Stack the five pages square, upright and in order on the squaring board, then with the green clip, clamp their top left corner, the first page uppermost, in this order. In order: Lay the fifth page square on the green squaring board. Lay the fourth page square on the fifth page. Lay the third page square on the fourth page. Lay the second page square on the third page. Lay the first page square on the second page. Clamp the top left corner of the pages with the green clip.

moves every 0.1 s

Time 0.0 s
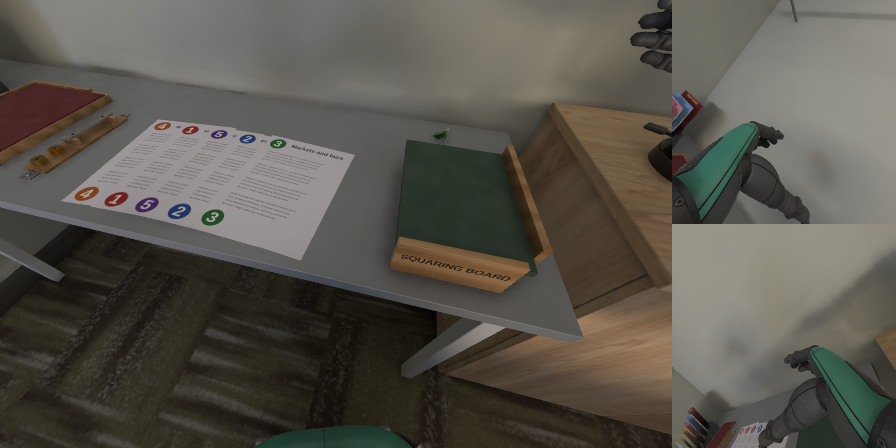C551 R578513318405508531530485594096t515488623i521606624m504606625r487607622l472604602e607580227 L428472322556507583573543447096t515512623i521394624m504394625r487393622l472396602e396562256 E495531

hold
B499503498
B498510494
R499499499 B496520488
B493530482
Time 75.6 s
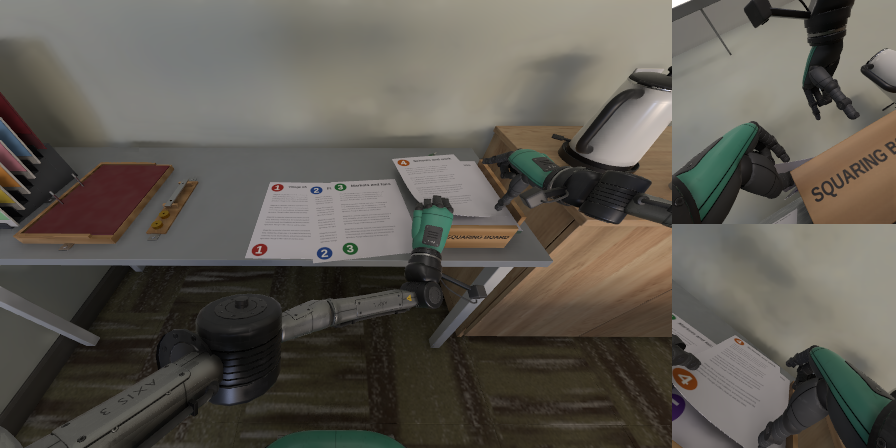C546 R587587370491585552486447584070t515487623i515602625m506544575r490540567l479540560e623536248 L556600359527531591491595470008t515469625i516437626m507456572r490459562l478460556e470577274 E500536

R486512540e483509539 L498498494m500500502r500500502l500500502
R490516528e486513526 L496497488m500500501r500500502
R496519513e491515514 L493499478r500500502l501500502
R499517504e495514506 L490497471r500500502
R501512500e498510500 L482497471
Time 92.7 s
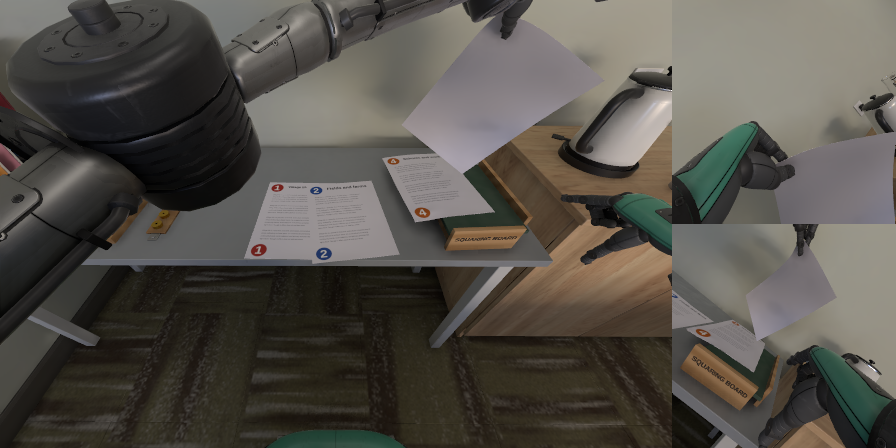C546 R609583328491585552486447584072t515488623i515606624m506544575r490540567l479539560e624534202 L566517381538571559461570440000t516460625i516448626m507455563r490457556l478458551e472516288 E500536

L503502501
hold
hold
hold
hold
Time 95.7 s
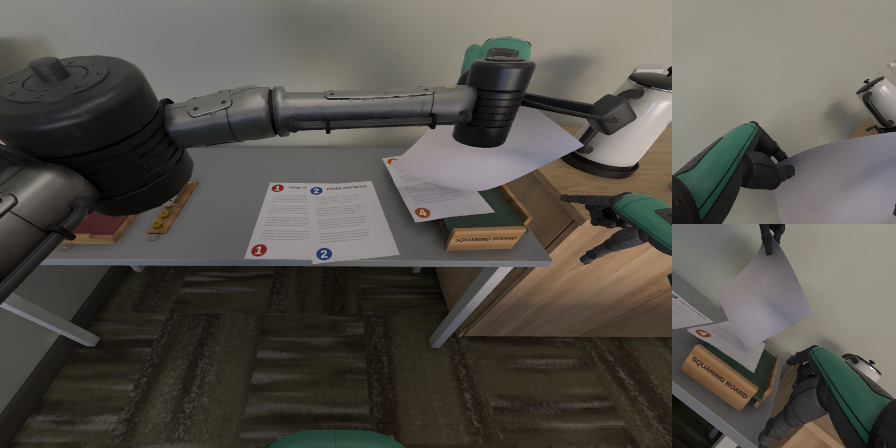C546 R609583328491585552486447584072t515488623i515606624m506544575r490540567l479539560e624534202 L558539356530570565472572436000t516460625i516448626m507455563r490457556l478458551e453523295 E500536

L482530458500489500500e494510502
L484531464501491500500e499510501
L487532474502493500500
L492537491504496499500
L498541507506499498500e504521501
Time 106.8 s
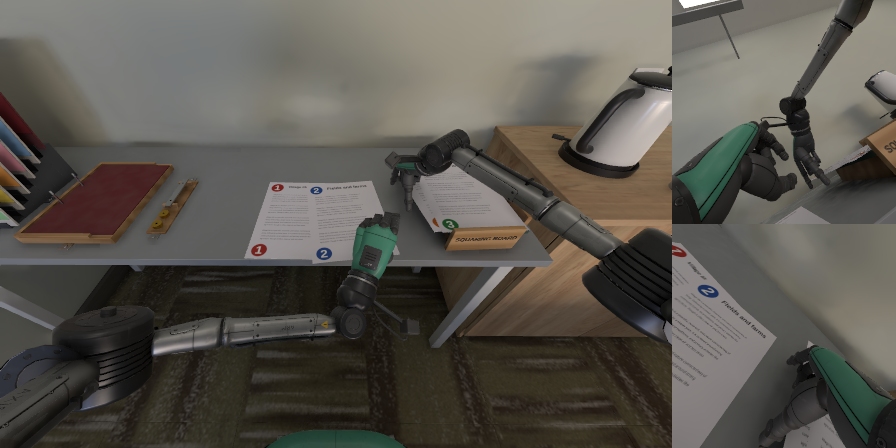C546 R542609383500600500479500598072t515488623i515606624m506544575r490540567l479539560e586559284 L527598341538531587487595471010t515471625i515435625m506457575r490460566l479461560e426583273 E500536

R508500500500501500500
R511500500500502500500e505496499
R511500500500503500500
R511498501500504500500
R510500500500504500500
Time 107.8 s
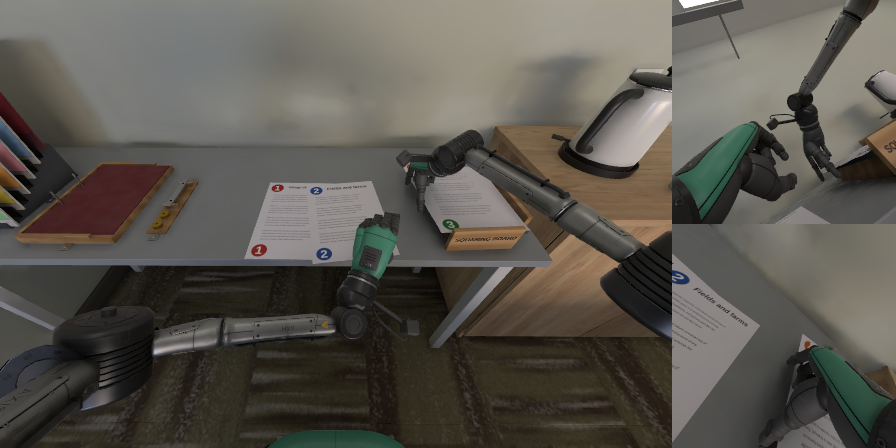C546 R552609384500600500491500600072t515488623i515606624m506544575r490540567l479539560e590558282 L527598341538531587487595471010t515471625i515435625m506457575r490460566l479461560e426583273 E500536

R509500499500504500500
R506500499500503500500
R503500500
hold
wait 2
R501499499500501500500
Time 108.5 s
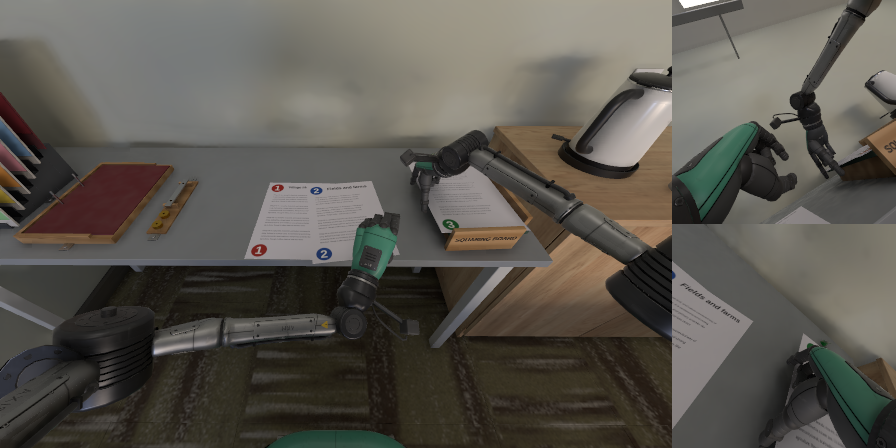C546 R554609384500600500495500600072t515488623i515606624m506544575r490540567l479539560e591558282 L527598341538531587487595471010t515471625i515435625m506457575r490460566l479461560e426583273 E500536

R502499499
R504499498500501500500
R503500498500501500500
R502500497
R501500496500501500500
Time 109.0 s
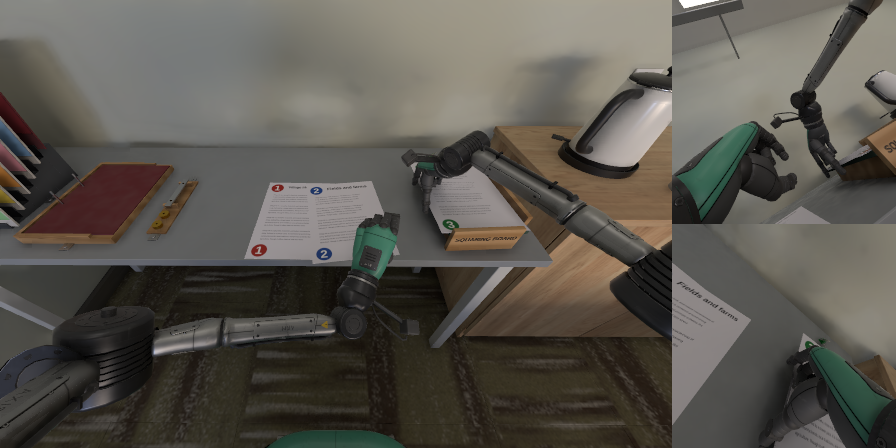C546 R555609383500600500496500600072t515488623i516606624m506544575r490540567l479539560e592558281 L527598341538531587487595471010t515471625i515435625m506457575r490460566l479461560e426583273 E500536

R501499497
Ri499499500
hold
hold
hold
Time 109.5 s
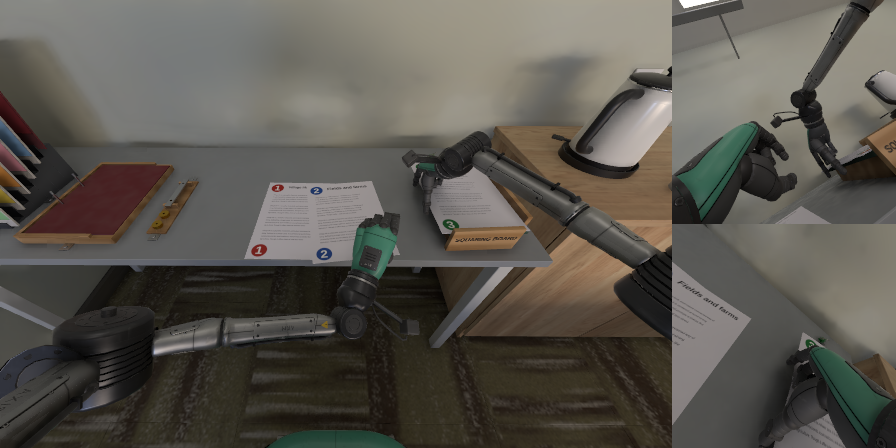C546 R556609382500600500497500600071t515488623i516605624m506544575r490540567l479539560e593558281 L527598341538531587487595471010t515471625i515435625m506457575r490460566l479461560e427583273 E500536

hold
Ri498500500
hold
hold
Ri499500500
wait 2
R498500499
R495499499
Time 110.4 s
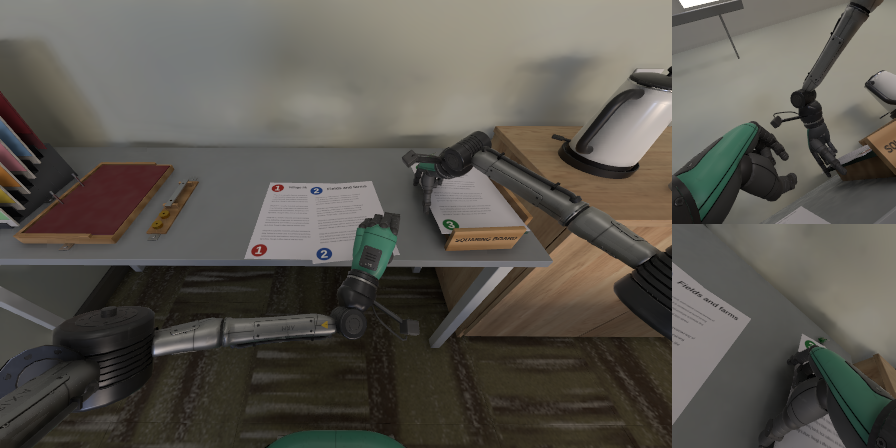C546 R555609382500600500497500600072t515488623i515606624m506544575r490540567l479539560e593558281 L527598341538531587487595471010t515471625i515435625m506457575r490460566l479461560e427583273 E500536

R492494497
R491487494i501500500
R492479491
R492474489i501500500
R493475490
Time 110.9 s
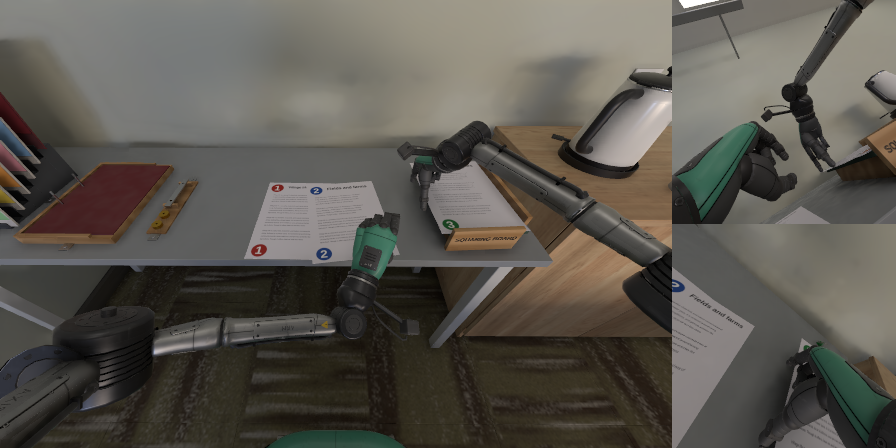C546 R551602379500600500497500600071t515488623i515603624m506544575r490540567l479539560e594556280 L527598341538531587487595471010t515471625i515435625m506457575r490460566l479461560e426583273 E500536

R495481491500499501500
R497490495
R499496498500500500500
hold
hold
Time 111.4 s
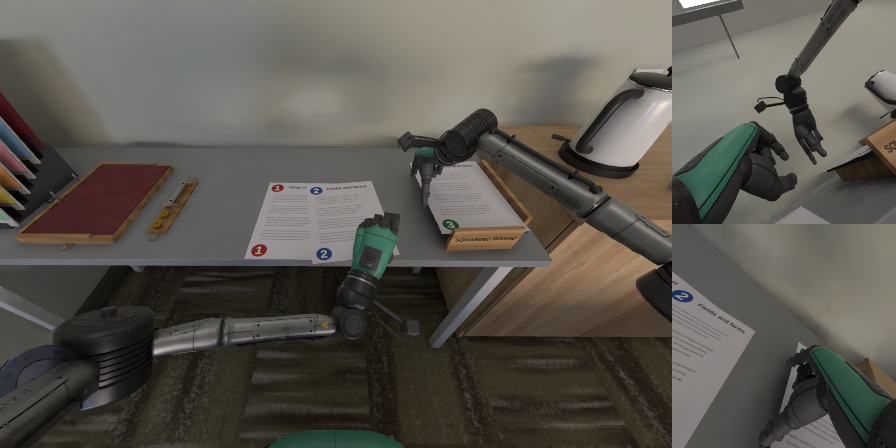C546 R550597376500600500497499600070t515488623i515603625m506544575r490540567l479539560e596555279 L527598341538531587487595471010t515471625i515435625m506457575r490460566l479461560e426583273 E500536

hold
hold
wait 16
R493502498500499504500 L489504494501499500500t500503500i500497500
R485505495499498509500e502503498 L476509487
R476509492498497515500e502506496 L464514480501498500500
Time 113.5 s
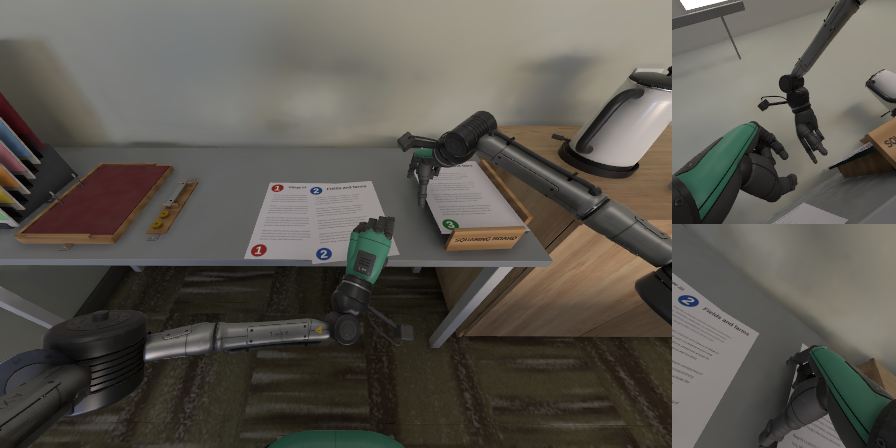C546 R547598375494600500495500600071t515488623i515604624m506544575r490540567l479539560e596556279 L523600339538531587487595472013t515473625i516433625m506457575r490460566l479461560e422584271 E500536

R471510491498496518500 L457516477
R468511490498496519500 L454518475501498500500
R468512490498496519500 L453519475e465495481
R469512491498496519500 L453519475500499500500e467492481
R472514492498496518500 L454519475500499499500e469492481
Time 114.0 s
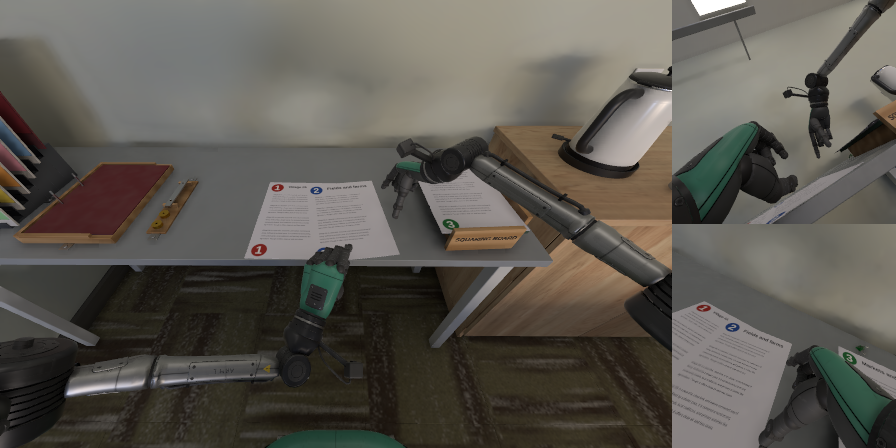C546 R530603370463593494488501599071t515488623i515604624m506544575r490540567l479539560e595562276 L500609326535531588488595472015t515474625i516432625m506457575r490460566l479461560e405582261 E500536

R478519493498497513500 L459521478500499499500e476494482
R486525495499498508500 L466523482e483497485
R494526498500499504500 L480521490e494500491
R499526499 L492517496
R500518500 L499509499
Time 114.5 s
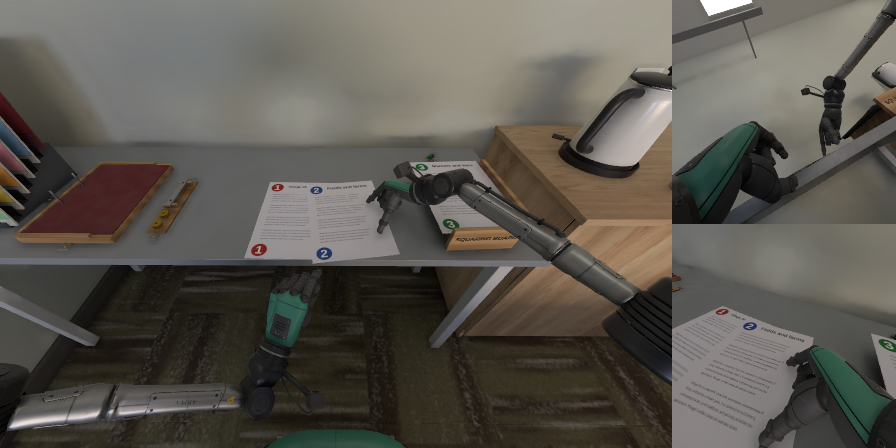C546 R523615368451587491484501599071t515488623i515604624m506544575r490540567l479539560e592569275 L486619318535530589489595472015t515474625i516432625m506457575r490460566l479461560e398580255 E500536

R501511500
R501504500
Ri499502499
hold
Ri498503499
R500503499
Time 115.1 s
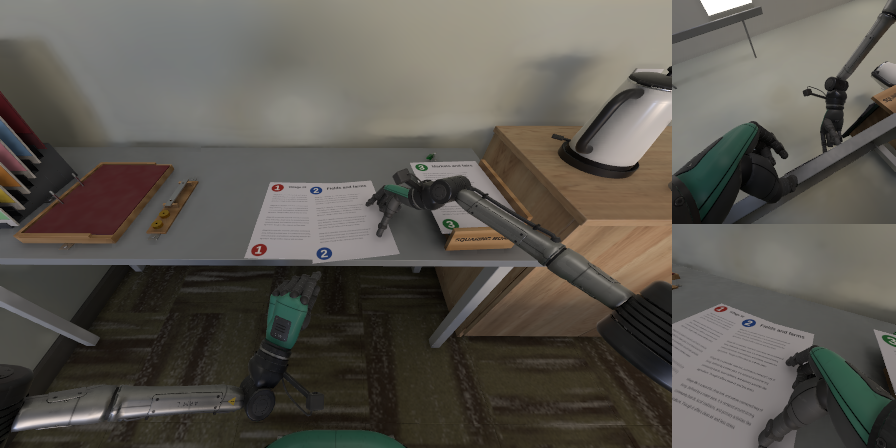C546 R523617369450586492484500599071t515488623i516603625m506544575r490540567l479539560e592570274 L486620318535530589489595472015t515474625i516432625m506457575r490460566l479461560e398581255 E500536

Ri498504498
L500501501
hold
hold
Ri498502499
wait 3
Rt499500499i498501499
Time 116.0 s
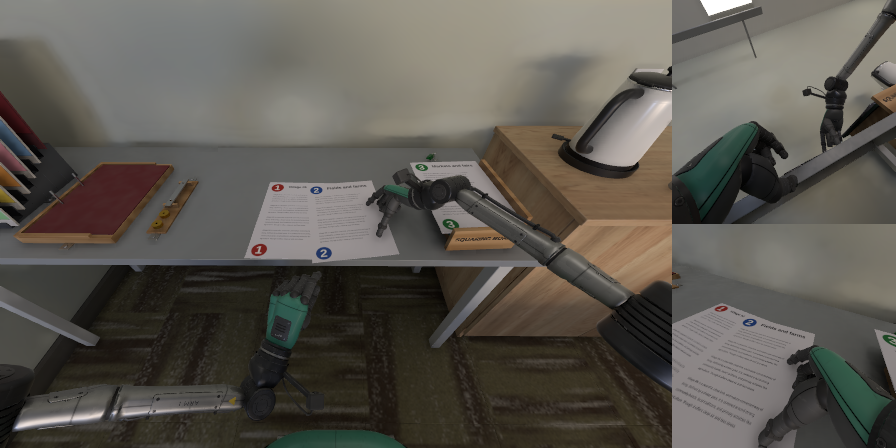C546 R523617368450586491484501599072t515488623i515606623m506544575r490540567l479539560e592570274 L486620318535530589489595472015t515474625i516432625m506457575r490460566l479461560e399581255 E500536

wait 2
Rt499498499i498499500
Rt499496498i498497501
Ri499495502
Rt500498500i499493502
Rt500502502i499492502
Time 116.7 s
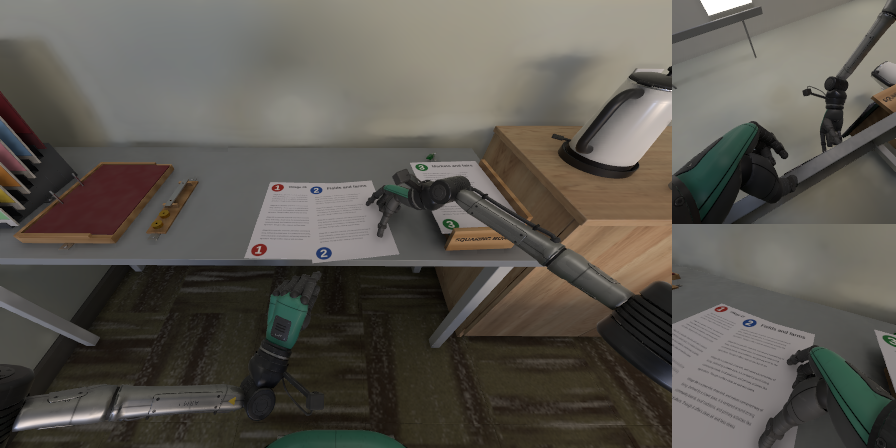C546 R523617368450586492484500599075t514485621i515605623m506544575r490540567l479539560e592570274 L486620318535530589489595472015t515474625i516432625m506457575r490460566l479461560e399581255 E500536

Rt501503502i499491502
Ri499491502
Ri499490503
Rt500502501i499489503
Rt500501500
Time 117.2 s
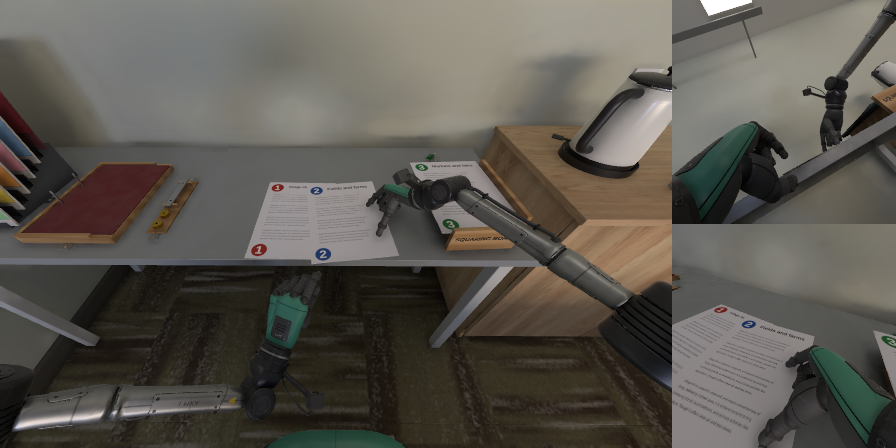C546 R523616369450586493484500599068t515488623i515600625m506544575r490540567l479539560e592570274 L486620318535530589489595472015t515474625i516432625m506457575r490460566l479461560e399581255 E500536

hold
hold
Rt501499500
hold
Rt499499500i499494501
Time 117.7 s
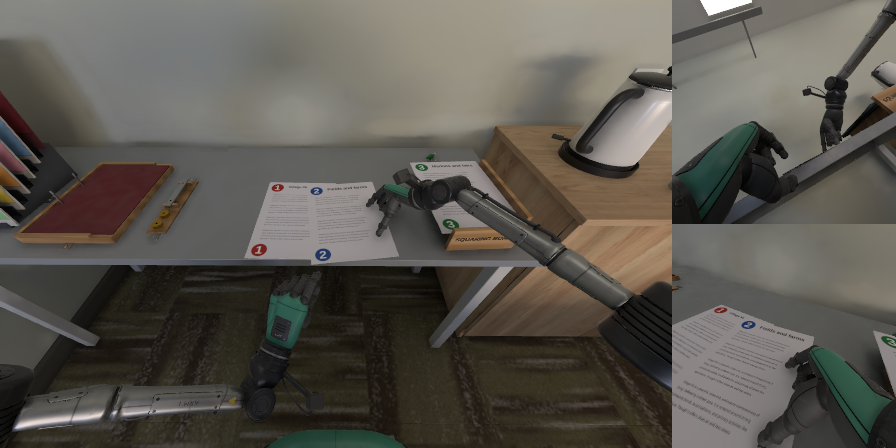C546 R523616369450586493484499599069t516487623i515599626m506544575r490540567l479539560e592570274 L486620318535530589489595472015t515474625i516432625m506457575r490460566l479461560e399581255 E500536

Rt499500500
Ri499495501
hold
hold
Ri500496501
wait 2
Ri499497500
hold
Ri499498500
Ri499497500
hold
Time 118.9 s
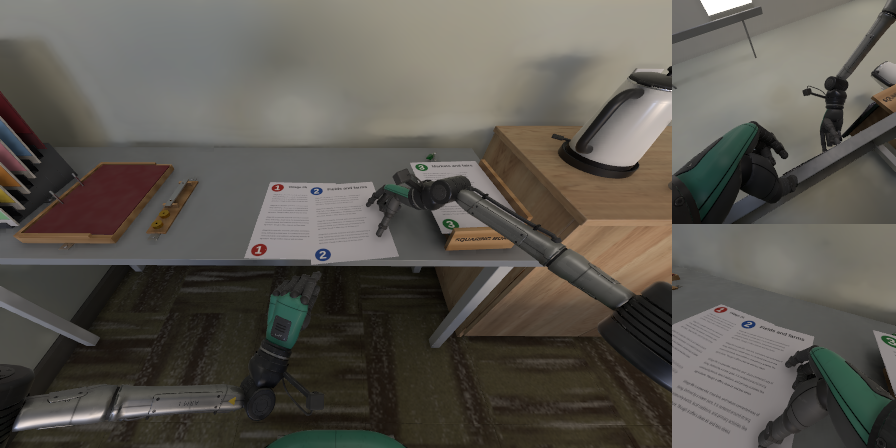C546 R523616369450586493485500599069t515488623i516600625m506544575r490540567l479539560e592570274 L486620318535530589489595472015t515474625i516432625m506457575r490460566l479461560e399581255 E500536

Ri499496501
R500504498i499495501 L500499501499499500500
R501504494i499494502
R502505487i499493502 L500499500499500500500
R502504482i499492502
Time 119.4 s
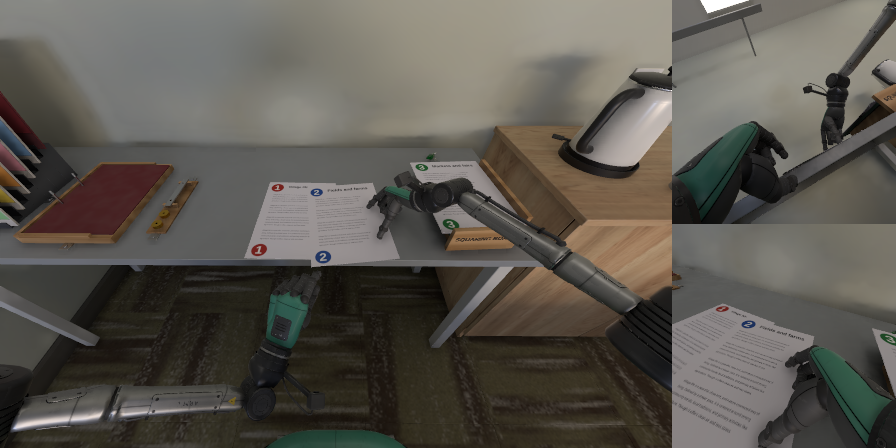C546 R523617366450586493485499599069t516488623i516600625m506544575r490540567l479539560e594570273 L486620318534531588489595471015t515474625i516432625m506457575r490460566l479461560e398581255 E500536

R502504479i498492501
R502504481
R502505488
R501505494
hold
hold
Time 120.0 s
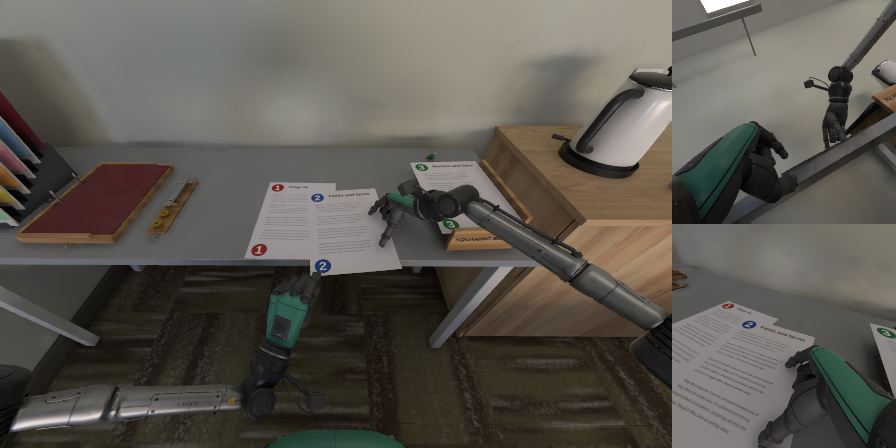C546 R524616360450586493484499599068t515488623i515599625m506544575r490540567l479539560e598570269 L486620318535531588489595471015t515474625i516432625m506457575r490460566l479461560e398581255 E500536

Ri498493501
Ri498492501
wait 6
L503501511500501500500t500495500i499502500
L505502522501503500500t500493500i500505500
L508501527t500493500i500505500
L508501523t500494500i500505500
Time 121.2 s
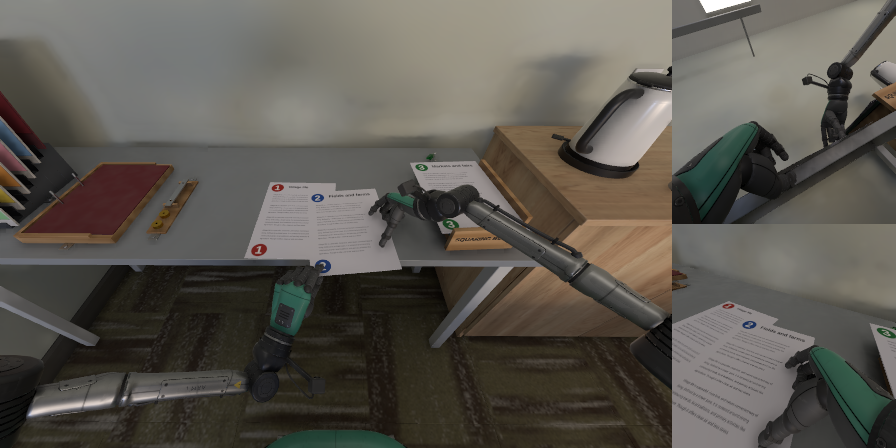C546 R524616360450586493484499599068t515488623i515598625m506544575r490540567l479539560e598570269 L487620325537530588488595472006t515468625i515436626m507457574r490460566l479461560e401581258 E500536

L506500514t500495500i500505500
L502500506t500495500i501505500
L501500501t500494500i501506500
Lt500494500i501505500
Lt500494500i501506500
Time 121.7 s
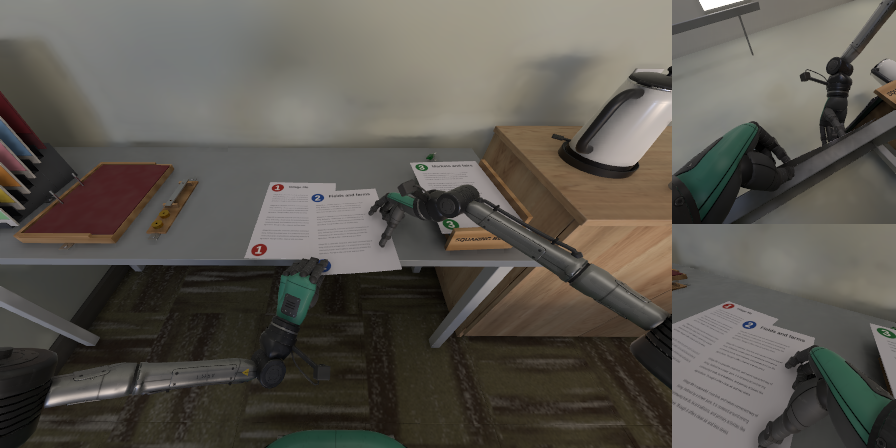C546 R524616360450586493484499599068t515488623i515598625m506544575r490540567l479539560e598570269 L489620329537530588488595472000t515460625i516444626m506457574r490460566l479461560e403581259 E500536

Lt500494500i501506500
Lt500494499i501507499
Ri499493502
Lt500490497i501510497m500500499r500500499
Lt501486495i502515495m500500497r500500497l500500498
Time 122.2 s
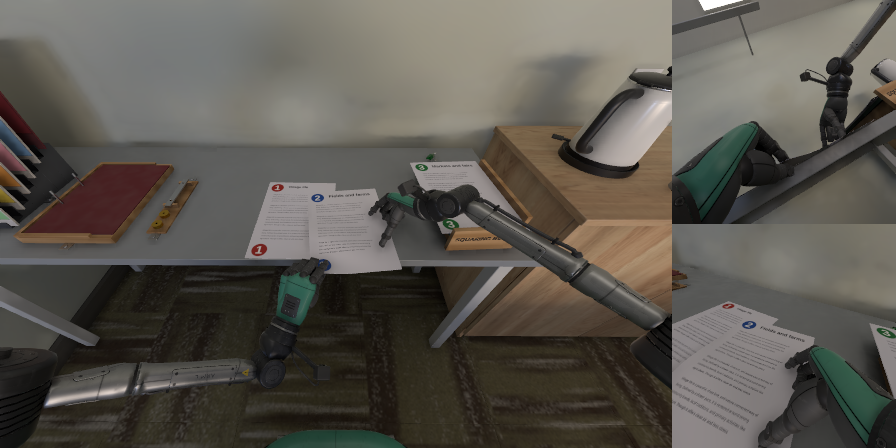C546 R524616360450586493484499599068t515488623i515598626m506544575r490540567l479539560e598570269 L489620329537530588488595472000t515458626i517446626m506457574r490460566l479461560e403581259 E500536

Ri499494501 L500500501t501483494i503517493
Lm500500497r500500497l501500497
Ri499495500 Li501516494m500500497r500500497
Ri499496500 Lm500500497r500500497l501499497
Lm500500497r500500497
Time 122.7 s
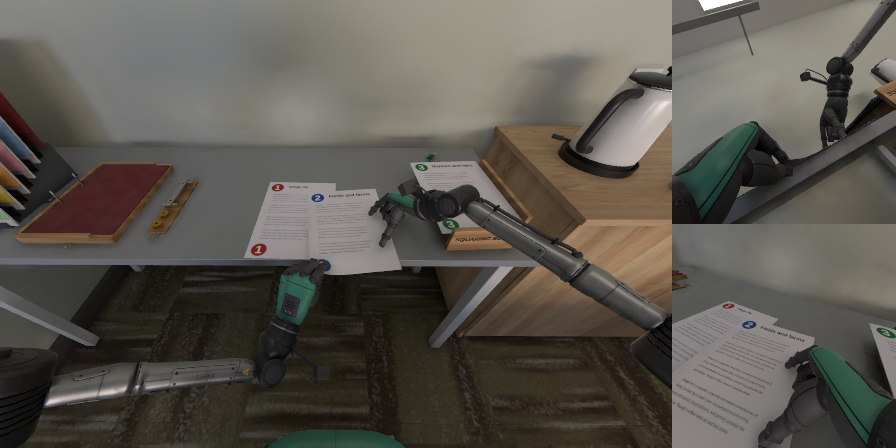C546 R524616360450586493484499599068t515488623i516598626m506544575r490540567l479539560e598570269 L489620329537530588488595472000t514458625i517447626m506457570r490460562l479461556e403581259 E500536

Ri498496501 Lm500500497r500500497l500500498
Ri498495501 Lm500500497r500499497l500500498
R501504498 Lt503484495m500500497l500500498
R501497498 Lt503485495i503514495m500500497r500499498l500499498
R501487498 L499499500i502513495m500499498
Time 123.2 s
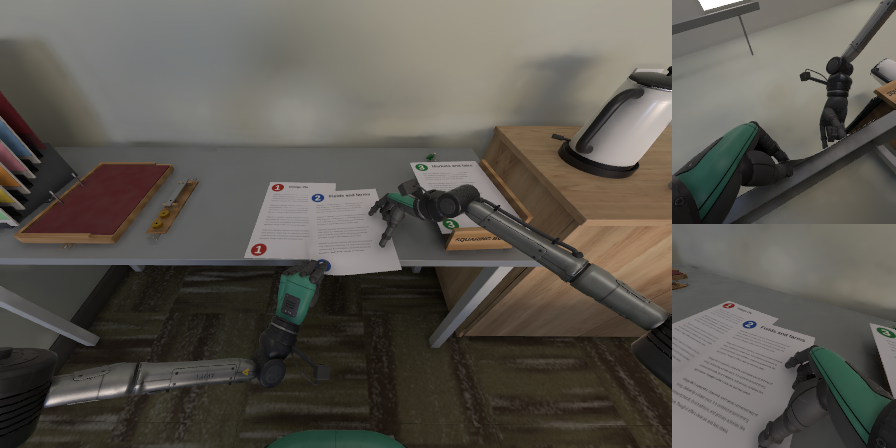C546 R524616360450586492484500599068t515488623i515597626m506544575r490540567l479539560e598570268 L489620329537531588488595472000t513458626i517448626m507456564r490459557l479460552e403581259 E500536

R505471496500501499500 L498492501498500501500r499499499l500499499
R511458493503503498500i501507499e519482494 L495483502497499501500t502485495m500499499l500499499
R522456486506505497500i501511498 L491470505493496503500r500499499e481482499
R532461479509506496500i501510498 L489460508489494504500r500498499e476476499
R539466474512507495500 L490452511486493505500e477473499
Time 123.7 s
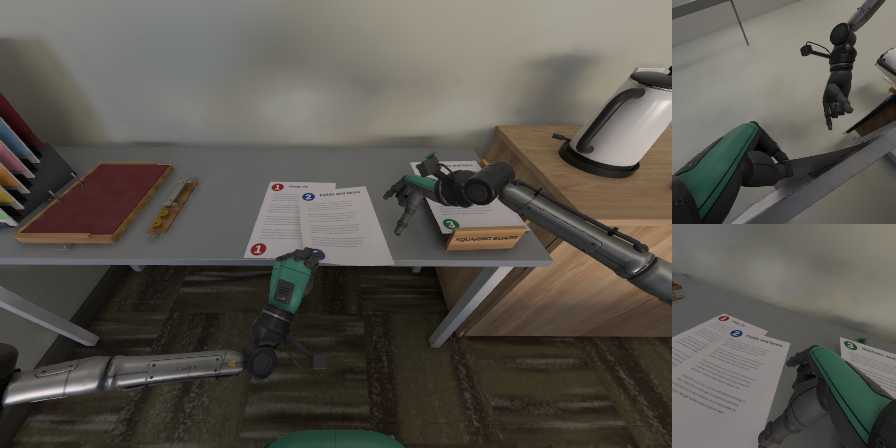C546 R533598355454589502491493599071t515488623i515604624m506544575r490540567l479539560e610562262 L486609331531540586487592462000t513459626i517449625m506455563r490458556l478458551e395574258 E500536

R542470472512506494500 L492451513485493506500t502485496e481474501
R543472472512504493500 L498451518487494505500i502511496e490477509
R544475472512502492500 L505455524489496504500i502512496e500481517
R545479471511499491500 L513457530491498503500t503484495e508484524
R547482471509497491500 L517456533493500502500e514483528
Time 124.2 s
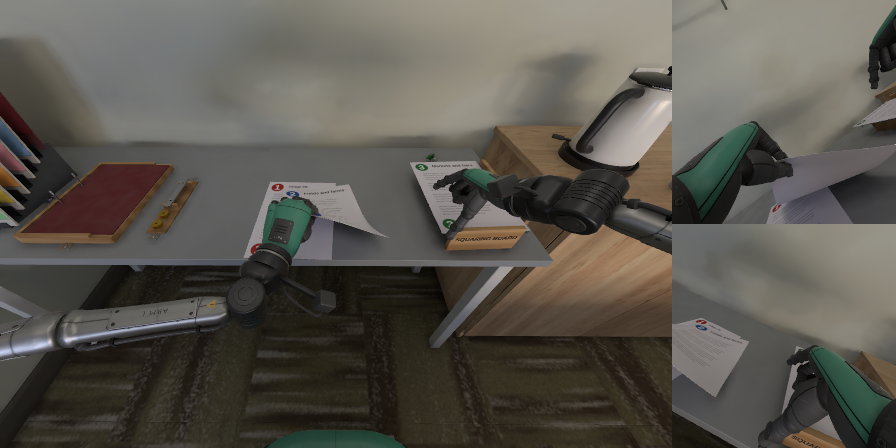C546 R553585343465591523495473596072t515488623i515606624m506544575r490540567l479539560e625542239 L485588340521559578485581443000t513459626i517448626m506455563r490457556l478458551e392563264 E500536

R549487473508496491500 L519457534494500502500e517482530
R550490475507496491500 L519457535494500502500e520480530
R552496481507497492500 L519458535494500502500e522478529
R554501487507499493500 L519457534494500501500e524476528
R557504492508500494500 L520456531494500501500e525474526
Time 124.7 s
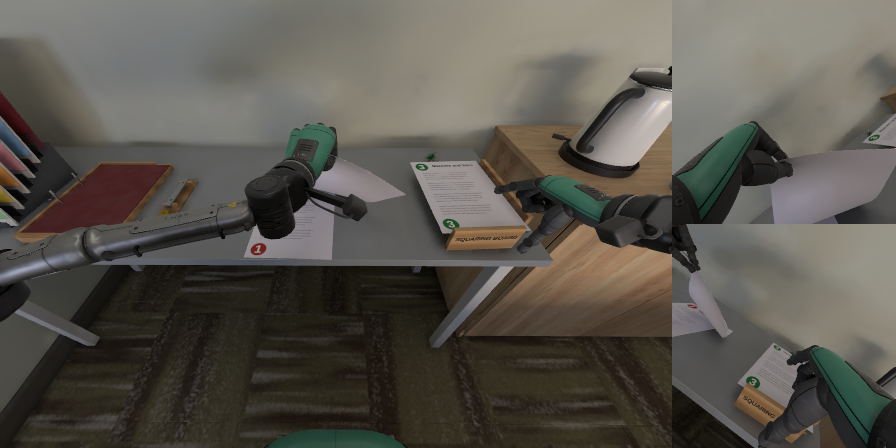C546 R579580331477591535485461591072t515488623i515606624m506544575r490540567l479539560e626517219 L494566358519567571482574435000t513458626i516448626m506455563r490457556l478458551e402553279 E500536

R558504494508501495500 L522454526495500502500e527473524
R557505494508501495500 L523451520496501501500e526472521
R555505494508501494500 L524450514497502501500e526472518
R546504495507501495500 L523450512498502501500e526471515
R534502496505501496500 L524448512498502501500e528470513
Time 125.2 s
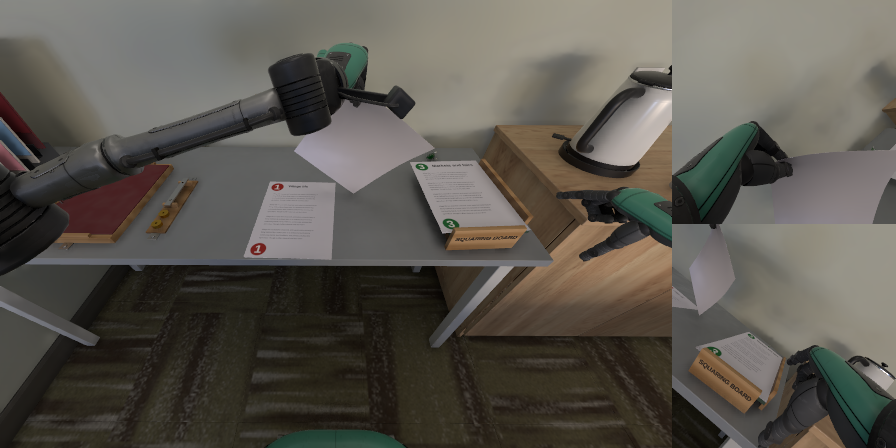C546 R610582329487586549482449584072t515488623i515606624m506544575r490540567l479539560e624515211 L507539370519573565479568430000t513458626i516448626m506455563r490457556l478458551e415538290 E500536

R519502498503501498500 L524449512e530470511
L525451512498502500500
L531459510499503500500
R500500500 L538469507500505500500
L546482504501507500500
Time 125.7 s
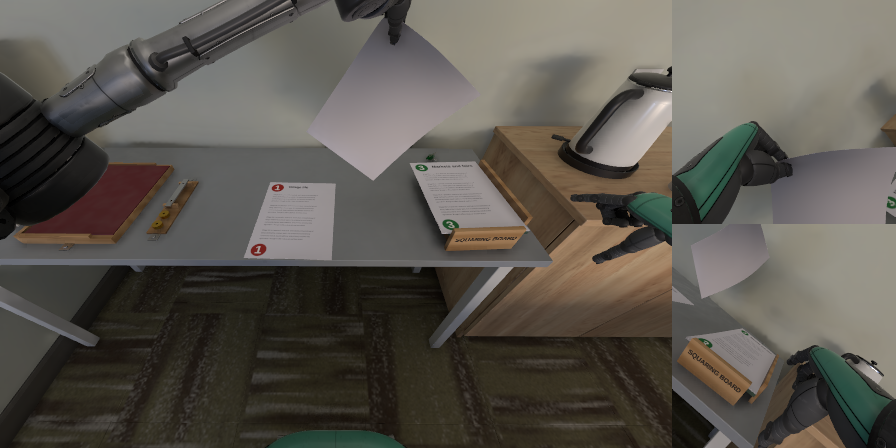C546 R615583329489585552482447583072t515488623i515606624m506544575r490540567l479539560e624516211 L522517376521575562475566429000t513458626i516448626m506455563r490457556l478458551e432525295 E500536

L553491502502508499500e541491502
L556497501503508498500e542493500
L557498500503508498500e544492497
L555502501502508499500e544485493
L552504502502507499500e544480489
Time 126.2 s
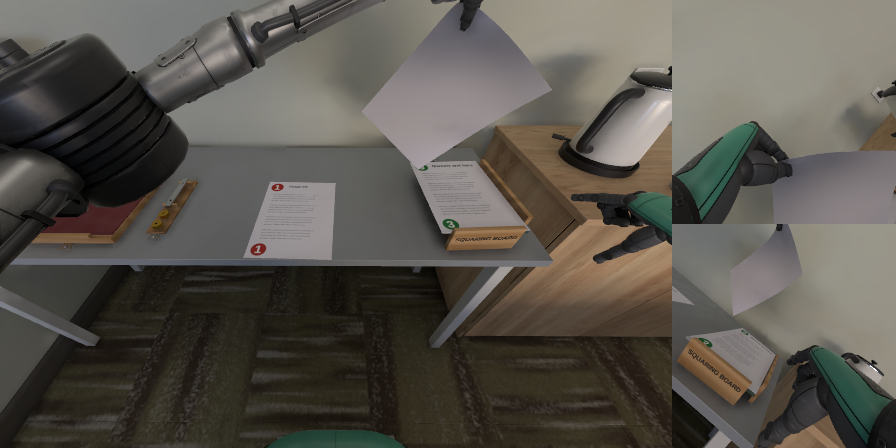C546 R615583329489585551482447583072t515488623i515606624m506544575r490540567l479539560e624516211 L550514377531573560467568435000t512458626i516448626m506455563r490457556l478458551e454519294 E500536

L545506504502505499500e542485486
L540508505502504499500e544496485
L531507505
L522507504501501499500
L511505502
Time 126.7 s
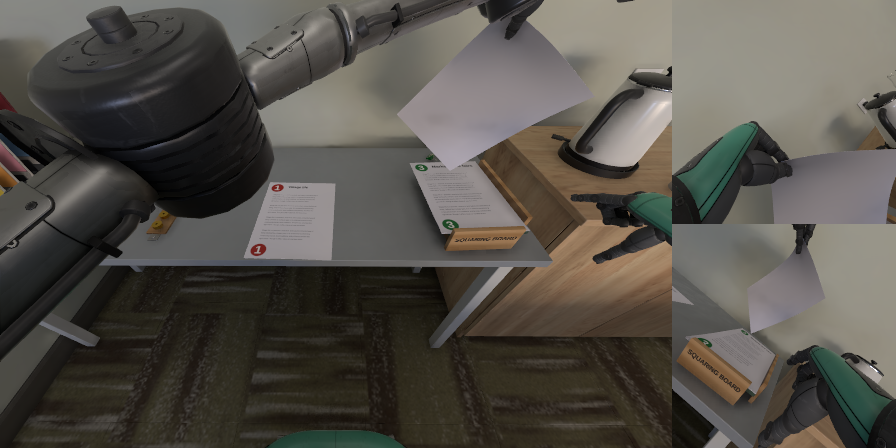C546 R615583329488585552482447583072t515488623i515606624m506544575r490540567l479539560e624516211 L569517379535572560464570438000t512458626i516448626m506455563r490457556l478458551e475517287 E500536

hold
hold
hold
hold
hold
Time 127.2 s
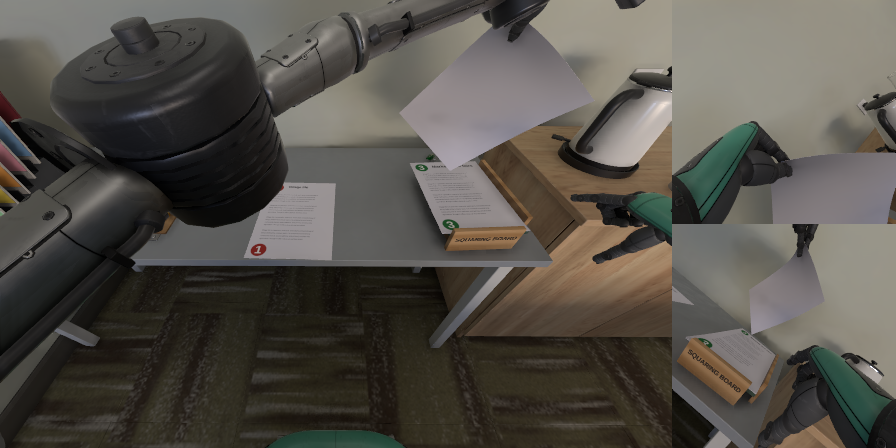C546 R615583329488585552482447583072t515488623i515606624m506544575r490540567l479539560e624516211 L570518379536571560464570439000t512458626i516448626m506455563r490457556l478458551e477517286 E500536

hold
hold
hold
hold
hold
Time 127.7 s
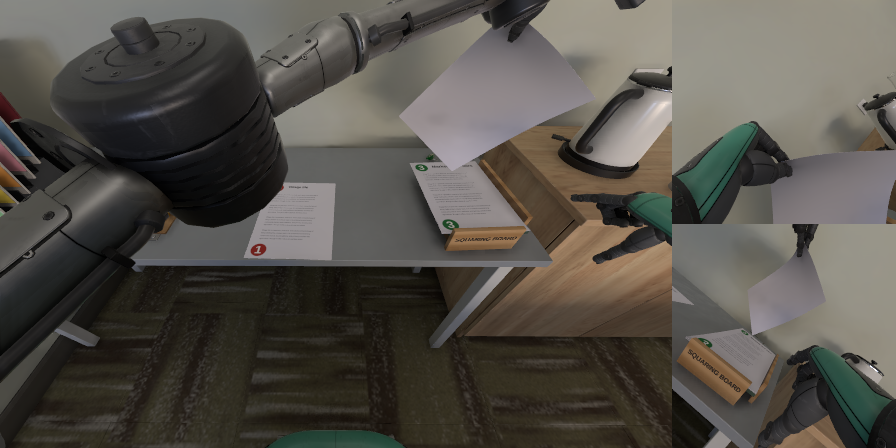C546 R615583329488585552482447583072t515488623i515606624m506544575r490540567l479539560e624516211 L570518379536571560464570439000t512458626i516448626m506455563r490457556l478458551e476517286 E500536

hold
hold
L500499500
hold
hold
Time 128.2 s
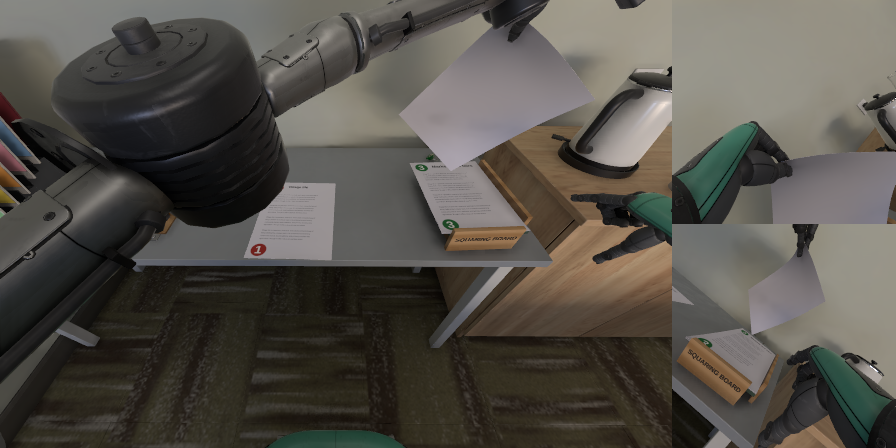C546 R615583329488585552482447583072t515488623i515606624m506544575r490540567l479539560e624516211 L570518379536571560464570439000t512458626i516448626m506455563r490457556l478458551e477517286 E500536

hold
hold
hold
hold
hold
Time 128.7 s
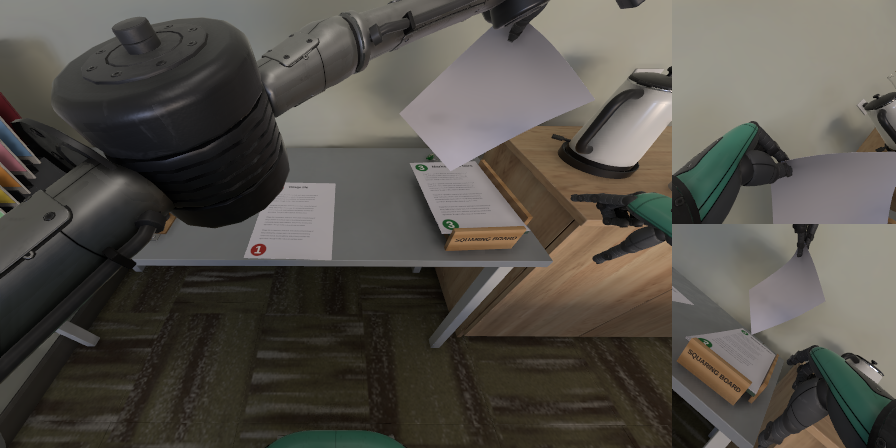C546 R615583329488585552482447583072t515488623i515606624m506544575r490540567l479539560e624516211 L570518379536571560464570439000t512458626i516448626m506455563r490457556l478458551e477517286 E500536

hold
hold
hold
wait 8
L499505496
L497512490
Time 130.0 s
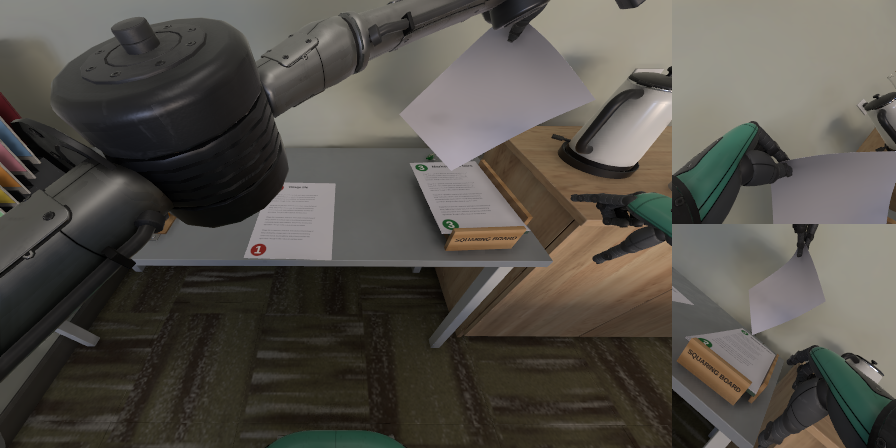C546 R615583329488585552482447583072t515488623i515606624m506544575r490540567l479539560e624516211 L570518379536571560464570439000t512458626i516448626m506455563r490457556l478458551e476517287 E500536

L494521482501500500500
L491527474501499500500
L488530466501497500500e465510513
L486529460500495499500e470508510
L485528457500493500500e476509507
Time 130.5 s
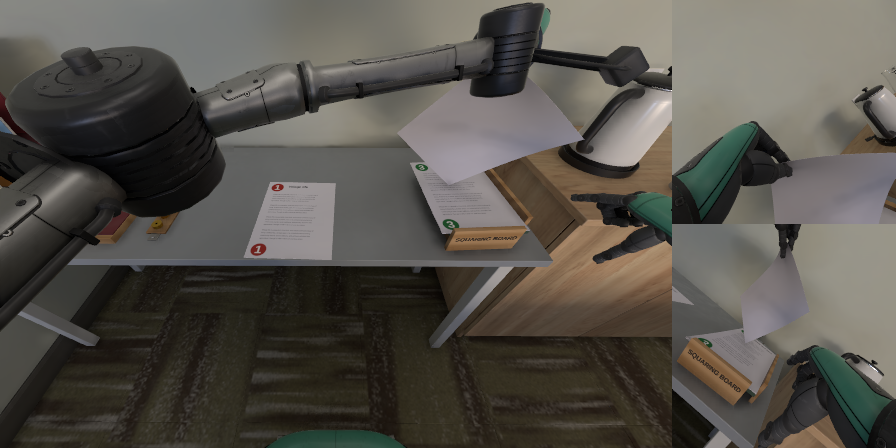C546 R615583329488585551482447583072t515488623i515606624m506544575r490540567l479539560e624516211 L566530367534570563466571439000t512458626i516448626m506455563r490457556l478458551e460522293 E500536

L484528456500493500500e481509505
L484529455500493500500e487510504
L485529457500493500500e492509502
L486531463501493500500e497517502
L488531472502494500500e499529501
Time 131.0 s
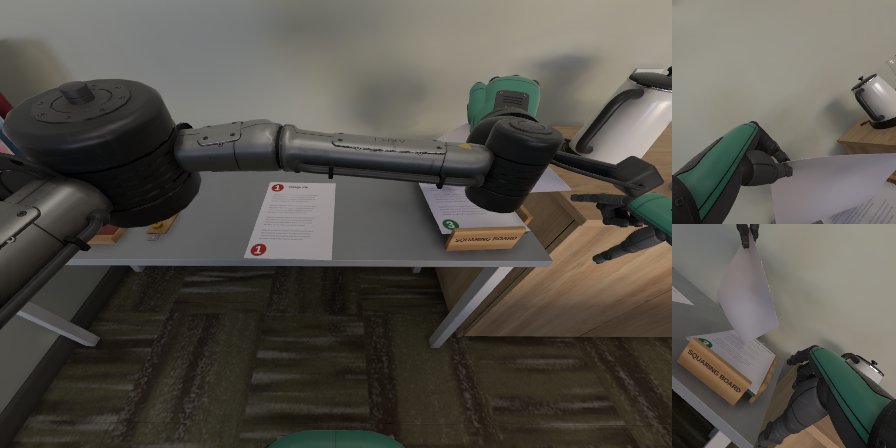C546 R615583329488585552482447583072t515488623i515606624m506544575r490540567l479539560e624516211 L558546344527568568475573436000t513458626i516448626m506455563r490457556l478458551e453528295 E500536

L493537490503496499500e500543500
L497538507506498498500e500549497
L500543519508499497500e500553493
L501542523509500496500e500555488
R499499501 L501543524509501496500e501549485
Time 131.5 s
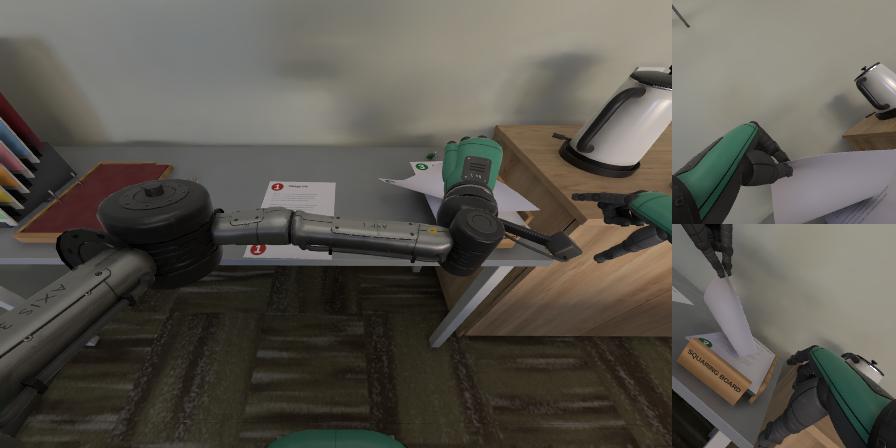C546 R615583328489585551482447583072t515488623i515606624m506544575r490540567l479539560e624516211 L556566346527560576480580444000t513458626i517448626m506455563r490457556l478458551e453552292 E500536

R497499503 L501543522510502496500e503544482
R490499512 L502542518511503495500e505541480
R483500522 L503542513512504495500e508534481
R473502534 L503540509513504495500e513529481
R469501541 L504537507512503495500e518524479
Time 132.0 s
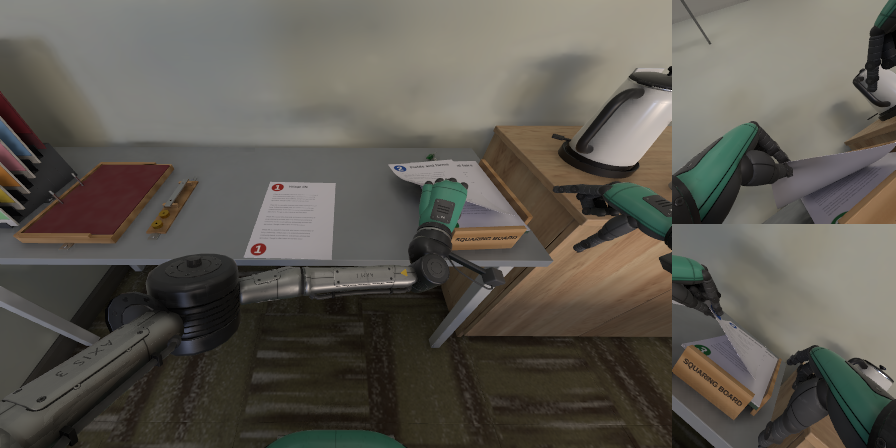C546 R610583335488585551482447583072t515488623i515606624m506544575r490540567l479539560e626522217 L557586355534544583483590459000t513459626i517449626m506455563r490457556l478458551e457572283 E500536

R470500538 L505533504509500496500e524520479
R477499529 L505528502507497497500e528512481
R487498517 L504520500504496498500
R495498507 L503513500503497499500
hold
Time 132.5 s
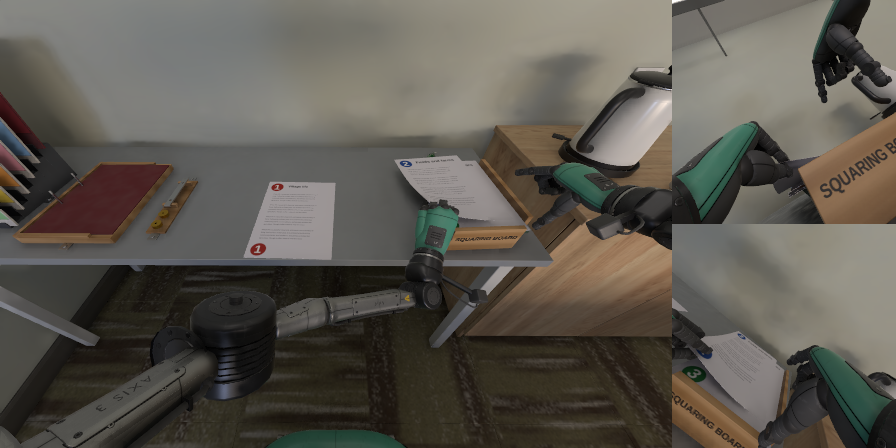C546 R598583349488585551482447583072t515488623i515606624m506544575r490540567l479539560e627531227 L559600357534531589489595471000t513459626i517449626m506455563r490457556l478458551e469577275 E500536

hold
hold
hold
L500500500
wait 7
R495501512500499500500 Lt503485496i502512496
